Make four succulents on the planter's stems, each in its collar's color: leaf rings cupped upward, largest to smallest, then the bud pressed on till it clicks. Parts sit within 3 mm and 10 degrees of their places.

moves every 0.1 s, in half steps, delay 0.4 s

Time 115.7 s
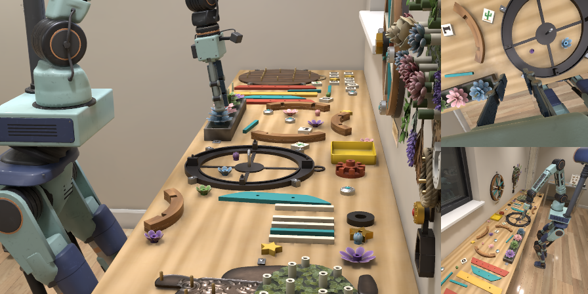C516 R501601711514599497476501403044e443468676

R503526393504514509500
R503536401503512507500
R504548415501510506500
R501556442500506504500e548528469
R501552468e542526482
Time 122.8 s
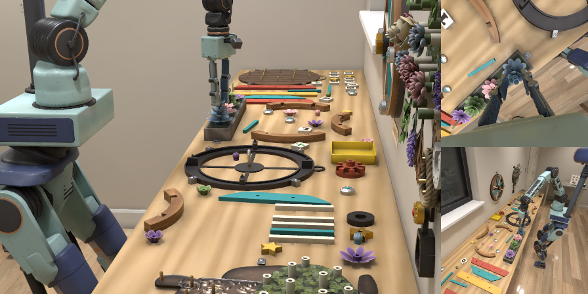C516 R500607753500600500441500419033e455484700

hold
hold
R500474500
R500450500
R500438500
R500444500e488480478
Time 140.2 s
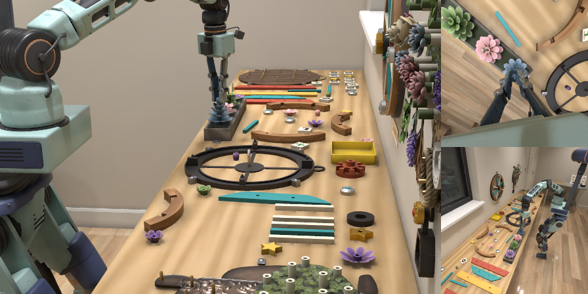C516 R499604754503600504573500431016e456515675

R501526503
hold
hold
R501510503
R501498503
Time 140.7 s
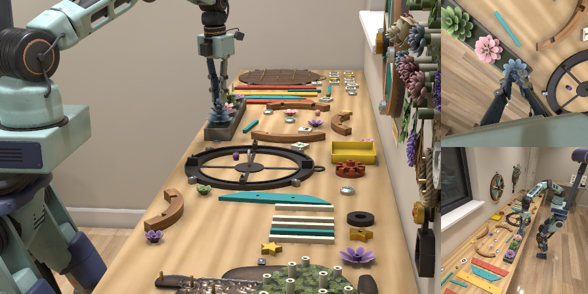C516 R499605754504600504572500431016e456515676

R501496503
hold
hold
R500500500500500500500
hold
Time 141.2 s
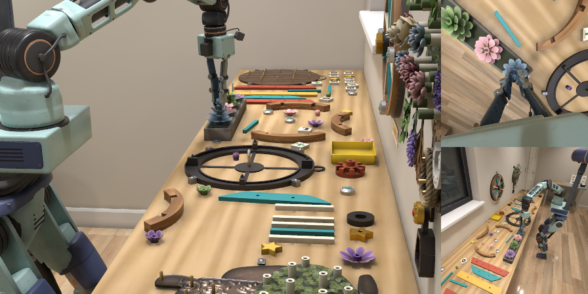C516 R499605754503600504572500431016e456515675

hold
hold
R500500500500500500514
hold
hold
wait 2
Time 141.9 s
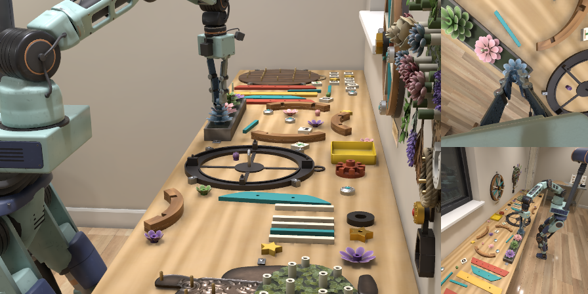C516 R499605754503600504572501431020e456515675

hold
R499474497
R503450488500500500540
R509444456501502498540
R515460420500506500540
R519474398500510500535
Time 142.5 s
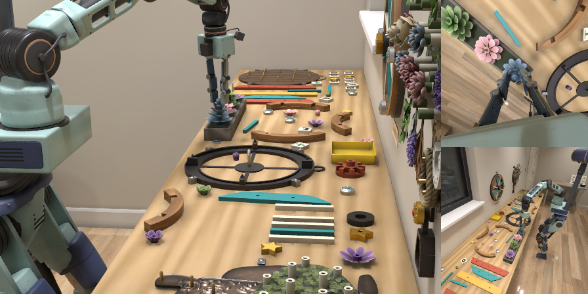C516 R499603754503600504572500431030e456514675

R519488394501510498500
R520496392501512498500
R519498394500512500500
R519500394500512500500
R520500392500512500500
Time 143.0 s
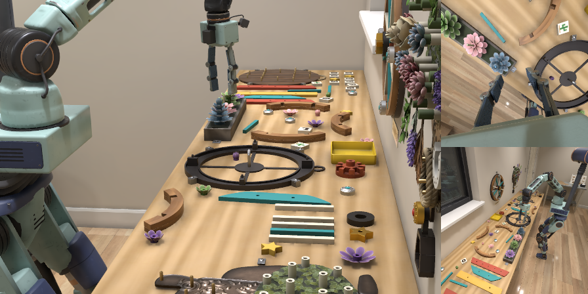C516 R503594733505600505568500426072e456495659

R520500392500512500500
R519500394500512500500
R520500397498512499500
R520498392498512499500
R521500395501512498500
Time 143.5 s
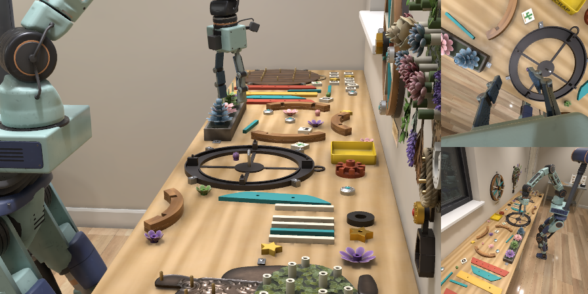C516 R509593704507600506559501419072e454482641

R520500392501512498500
R520500392498512499500
R521498395498512499500
R520500397501512498500
R520500392501512498500
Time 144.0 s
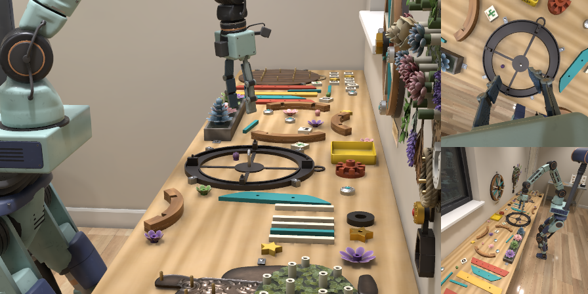C516 R515593675509599506549501413072e450475627

R520500392498512499500
R522498393498512499500
R521498395501512498500
R520500392501514498500
R519500394499514497500
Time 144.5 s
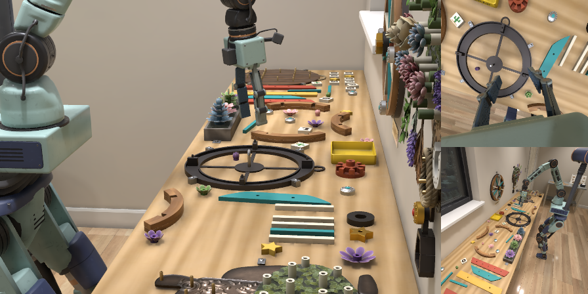C516 R521593647511599505539500408072e447471616

R521500395499512497500
R521498395499512497500e502508456
R523500392499512497500
R522500393499512497500
R521498395498512499500
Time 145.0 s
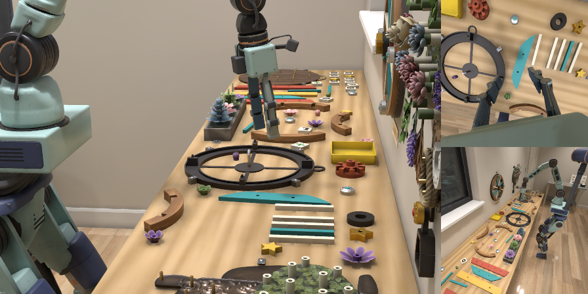C516 R526593618514599505528500404072e446471605

R519498394500512500500
R520500392501512498500
R520500392499514497500
R521500395499514497500
R523502396499512497500
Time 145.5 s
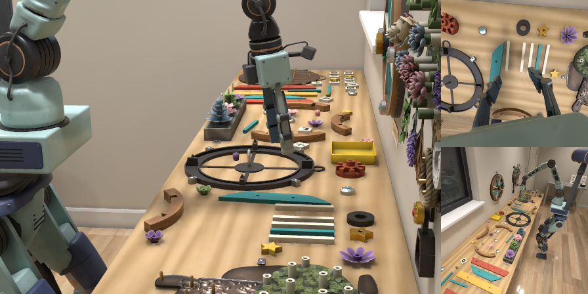C516 R532592589515599503517500401072e448475594

R525506393499512497500
R533520403499512497500
R542538411498512496500
R551560430
R556574448
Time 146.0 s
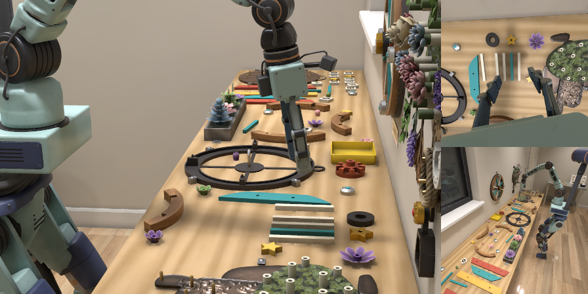C516 R538593560517598502505501400072e452482582

R558582468
R557582481
R545566493499502497500
R532546499
R518524502
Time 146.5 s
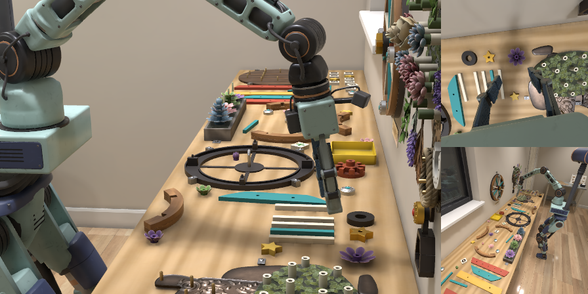C516 R552609543518598500500500400072e465502572

hold
hold
hold
R507516497500502500500
R510534495500506500500
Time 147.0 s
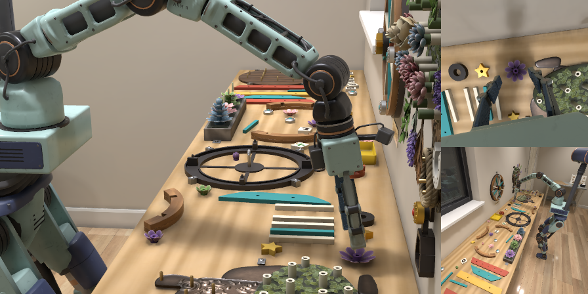C516 R559620542519598500499500400072e472513571

R512544496
R510536499
R504524500
R503510499
R500502500
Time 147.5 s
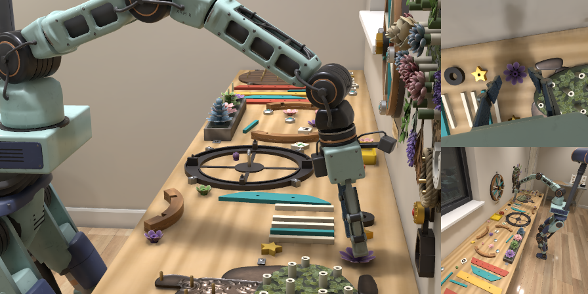C516 R561626541519598500497500400072e474518571

hold
hold
R502500501500500500487
hold
hold
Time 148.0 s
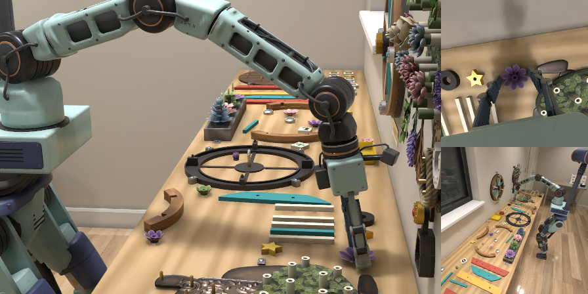C516 R561629541519598500497500400072e475521571

hold
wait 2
R500474500
R497446501
R482422503
R465410507
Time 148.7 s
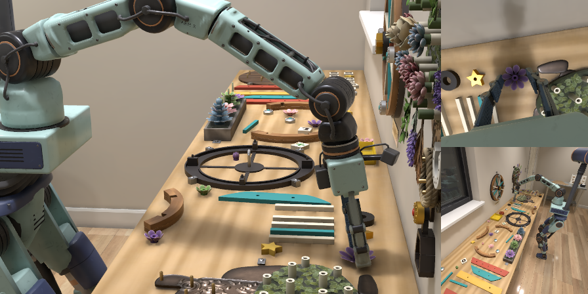C516 R561629541519598500497500400061e475521571

R444412510
R427422511
R419430513
R418436514
R430448513
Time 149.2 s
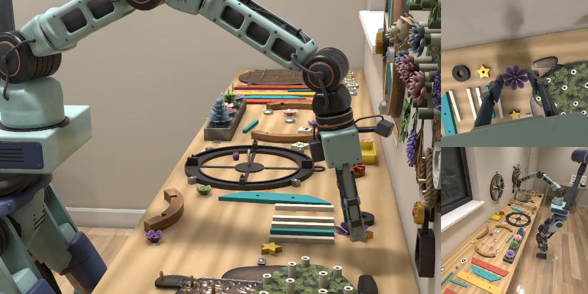C516 R556611542520598499497500400061e467503573

R450462509
R471480505
hold
hold
hold
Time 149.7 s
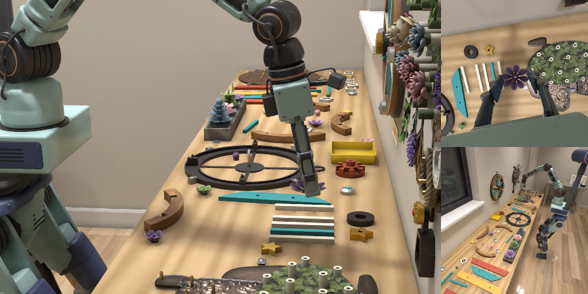C516 R536594545520598499496500400061e451483577

hold
B500502500
B500504500
B500507500
B500510500
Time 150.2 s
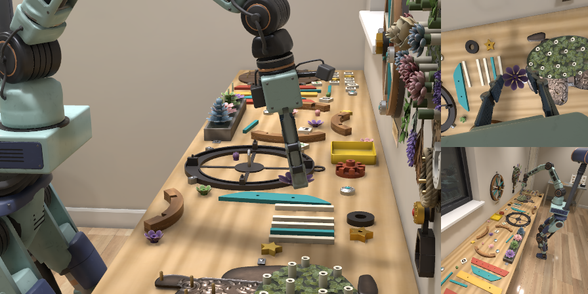C516 R534593546519598500497500400061e450482577

B500513500
B500516500
B500518500
B500521500
B500523500
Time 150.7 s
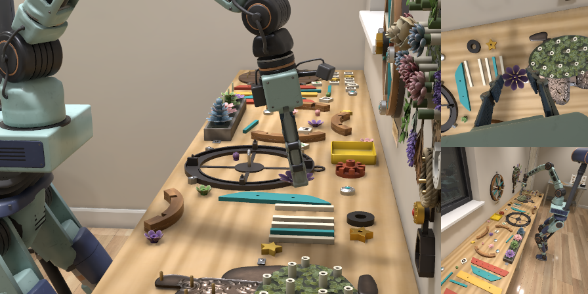C516 R535593549519598500497500400061e450482582

B500526500
B500528500
B500530500
B500532500
B500534500
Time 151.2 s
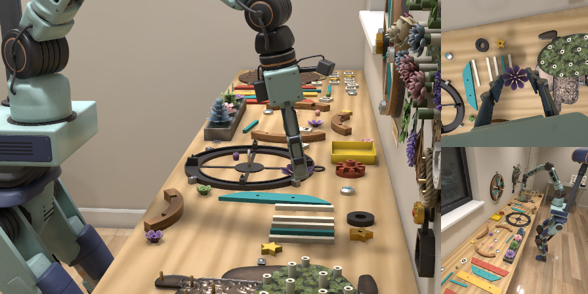C516 R536593560519598500497500400061e452482593

B500535500
B500536500
B499538500
B499538500
B500538500
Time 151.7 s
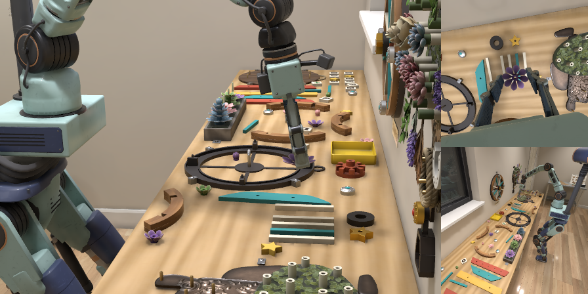C516 R539593577519598500497500400061e455482610

B500539500
B500541500
R501498503 B500540500
B500540500
B500539500
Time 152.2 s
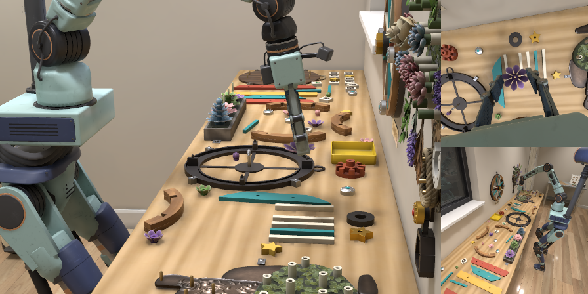C516 R542593597519598500497500400061e458482631

B500538500
B500538500
B500538500
B500535500
B500534500
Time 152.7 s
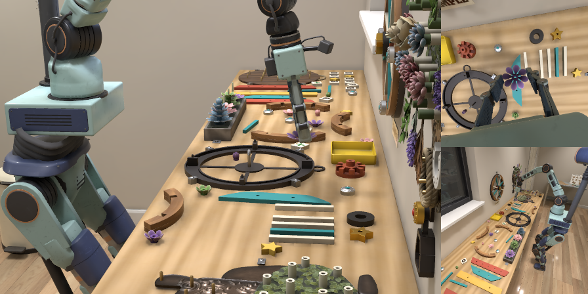C516 R545593619519598500497500400061e461482652

B500532500
B500531500
B500529500
B500526500
B500524500
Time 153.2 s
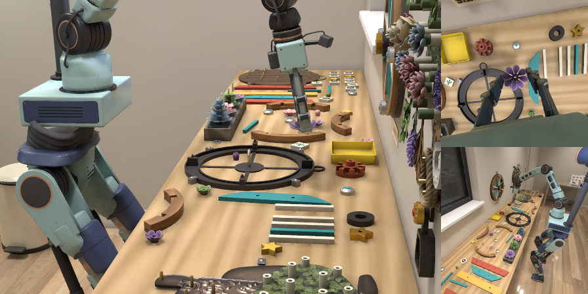C516 R548593638519598500497500400061e464482671

B500522500
B500520500
B499517500
B499514500
B500512500
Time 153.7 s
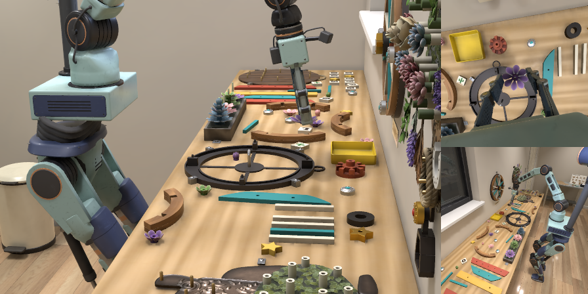C516 R550593652519598500497500400061e466482685

B501509500
B500506500
hold
hold
hold
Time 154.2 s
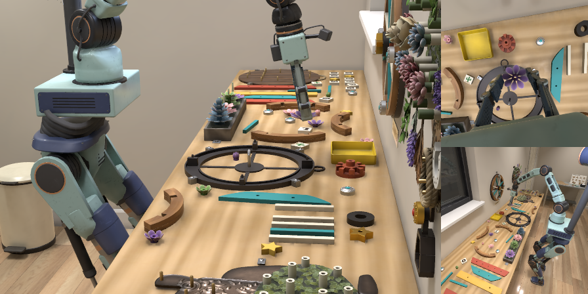C516 R551593660519598500497500400061e467482693

hold
hold
R496500526
R489502555500498500500
R485502585500496500500
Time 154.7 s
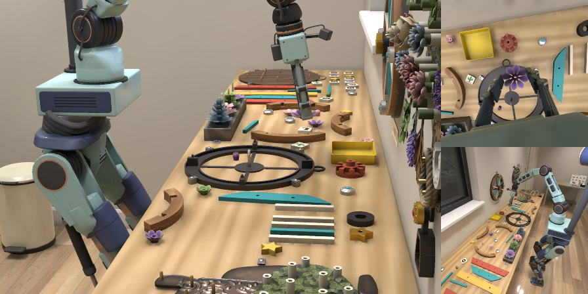C516 R551593661519598500497500400061e467482693

R479502600500496500500
R479502609500496500500
R479500609500496500500
R479502612500496500500
R479502612502494501500
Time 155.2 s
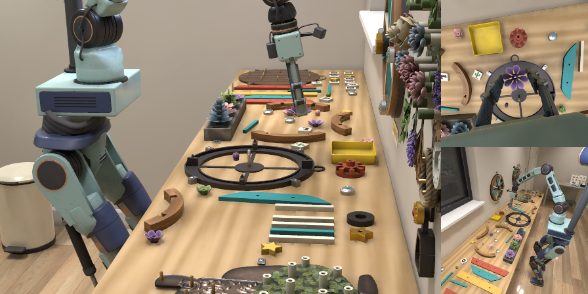C516 R548593678519598500499500400061e464477701

R479502609
R479504609501496503500
R480502610500496500500
R480502610500494500500
R480502608
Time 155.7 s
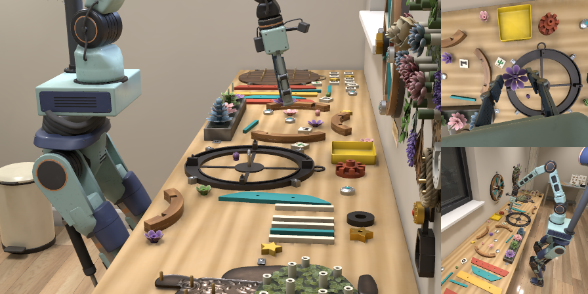C516 R542594708520598501503500400061e460470714

R480502610502496501500
R480502610502496501500
R479502609502494501500
R480504608
R479504609500496500500
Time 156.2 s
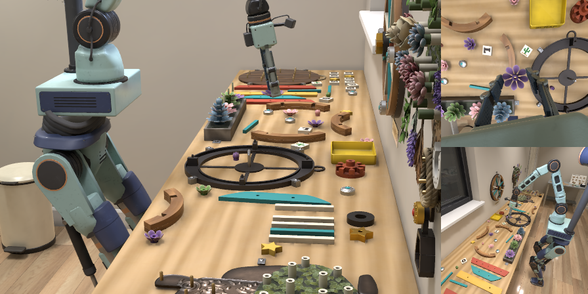C516 R537594737519598501507500400061e457468726

R479502609500496500500
R480502610503494499500
R482502607
R480502610502496501500
R479502612500494500500
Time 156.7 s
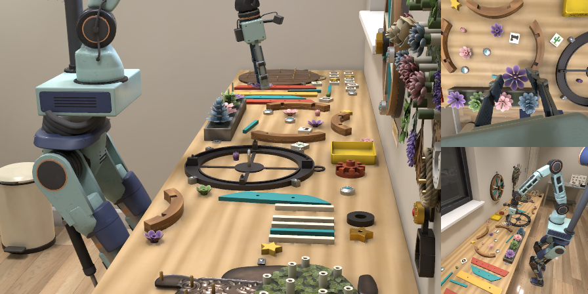C516 R530595768519598502511500401061e457468738

R479502612
R478502611501496498500
R479502612503496499500
R480502608502494501500
R482502600
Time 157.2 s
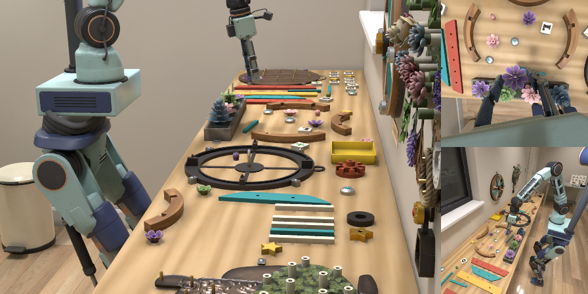C516 R525596797519598503515500401061e459472751

R485502580
R490502557501498498500
R494500529
hold
hold
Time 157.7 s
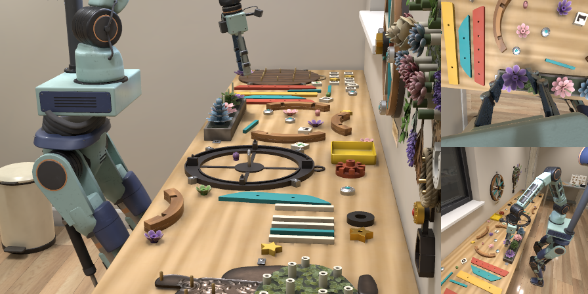C516 R519596825518598503518500402061e461478764

hold
R486506500
R469512500
R463514498
R468514499
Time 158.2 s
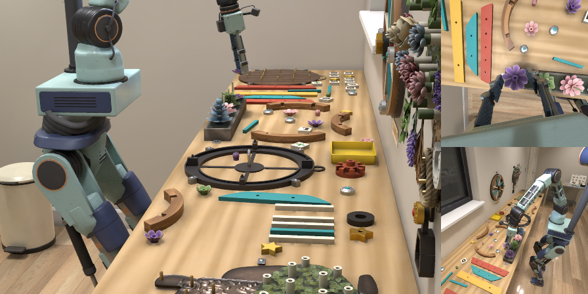C516 R519596828519598504519500402061e461479766

R481516500
R493514500
R500514500
R500514500
R500514500
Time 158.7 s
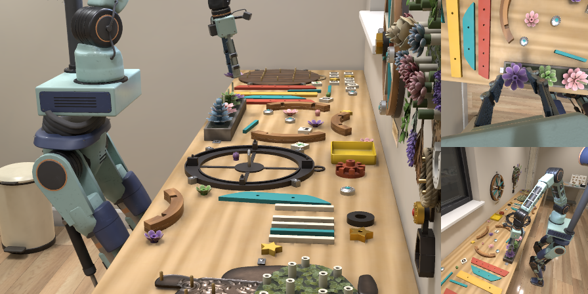C516 R511600828519598504519500402061e458478767

R500512500
hold
R500504500
hold
hold
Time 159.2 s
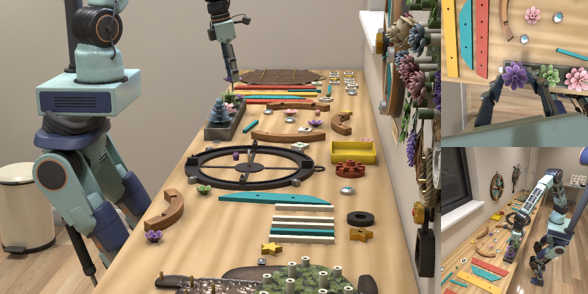C516 R511603828519598504519500402061e459479769

R500518500
R500538500
R502546501
R500538500
R499522502
R500512500500500500511
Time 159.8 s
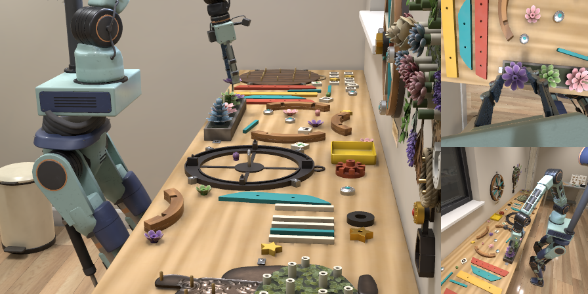C516 R511606828519598504519500402061e460481770

hold
hold
hold
hold
hold
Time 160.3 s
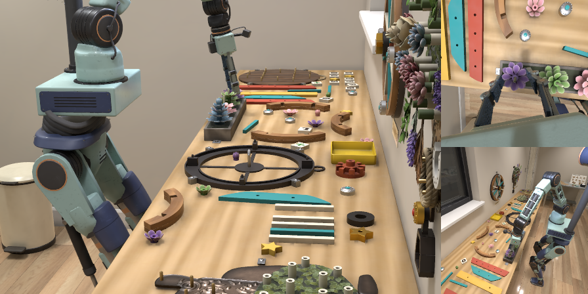C516 R511614828519598504519500402066e462484773

R500476500
R501448498
R509422494
R520420484499500502487
R545444462500506504500e510484457
R569480439499512506500e533502462
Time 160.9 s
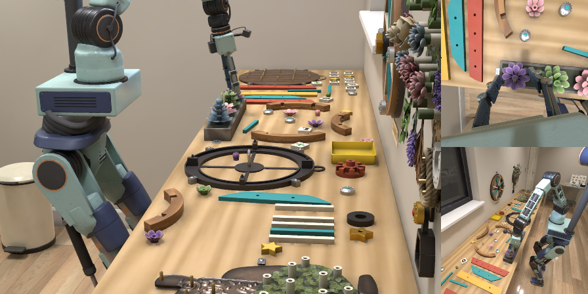C516 R511610828519598504519500402072e460481770

R582506429500518507500
R580516430500520507500
R577520430499520509500
R580520430497518508500
R582522429500520507500
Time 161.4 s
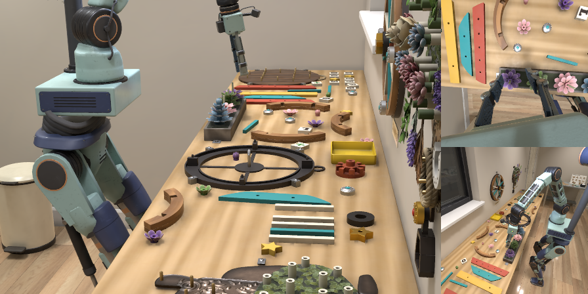C516 R523597818516599502513500401059e465479760

R579520431501520506500
R580520430500520507500
R579520431500518507500
R580522430500520507500
R579526431501520506500
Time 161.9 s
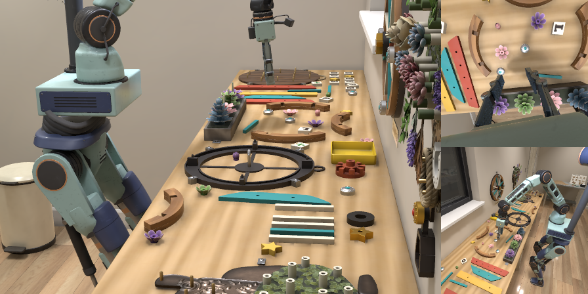C516 R544602799509600500494500400059e478487755

R574538435501516506500
R567550443502512504500
R544554464502508501500
R523550482
R509532494
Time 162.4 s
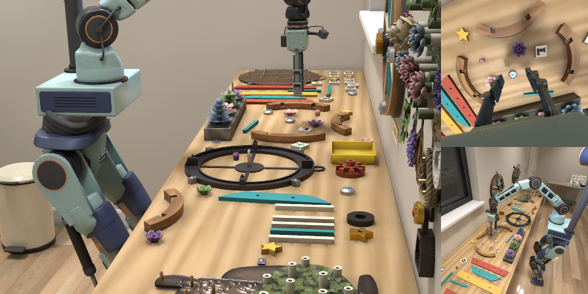C516 R568610779501600500475500403059e493504748

hold
hold
hold
R503520499500502500500
R503538499500506500500
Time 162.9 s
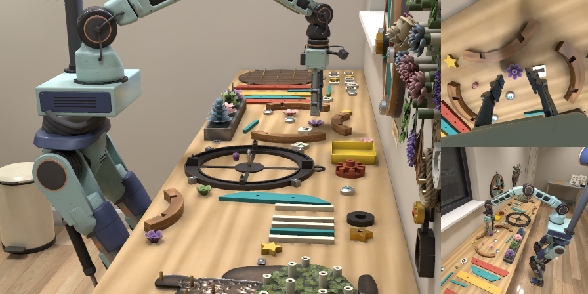C516 R574620774499600500472500404059e499513747

R503544499
R502536501
R500522500
R500512500
hold
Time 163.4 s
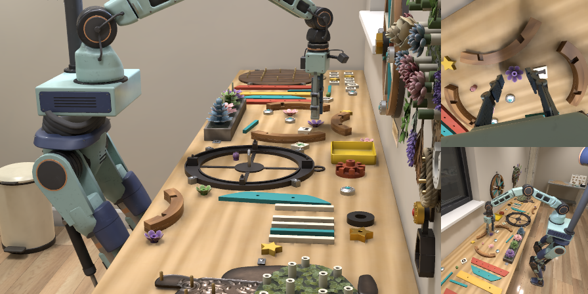C516 R574625773500600500470500405059e500517747

hold
R500500500500500500488
hold
hold
hold
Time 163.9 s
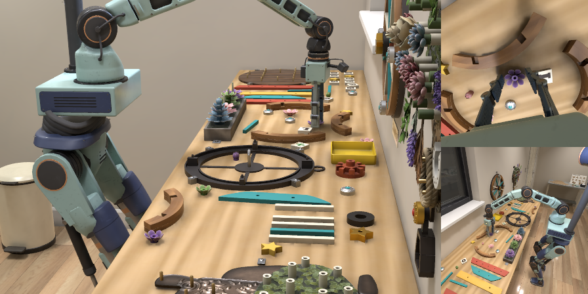C516 R575629773500600500469500405059e501519747

hold
hold
R500476500
R497448501
R490420508
R480410521
